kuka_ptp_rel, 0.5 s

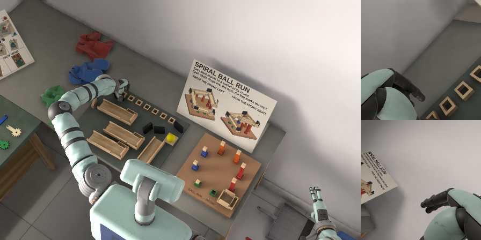R joints 4 63 47 106 126 -78 -7, 457 -462 1043, 49 29 -82, 71 41 57, 81, tips 13 -10 103, 18 89 104, 3 90 105. L joints 87 87 -103 80 108 -27 18, 591 492 825, 0 -1 -100, -100 -1 0, 19, tips 13 -17 105, 12 -62 105, 6 -36 62. Torso joints 176. Base. Camera -203 -299 2501, 42 25 -87, 53 -85 1

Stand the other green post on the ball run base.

R: PTP_REL {A1 -0.05, A2 -0.03, A3 0.07, A4 -0.01, A5 0.06, A6 -0.04, A7 -0.03}
L: PTP_REL {A1 -16.50, A2 -14.97, A3 20.22, A4 -38.28, A5 31.52, A6 -13.91, A7 -38.00}
L: GRIP(19.5)
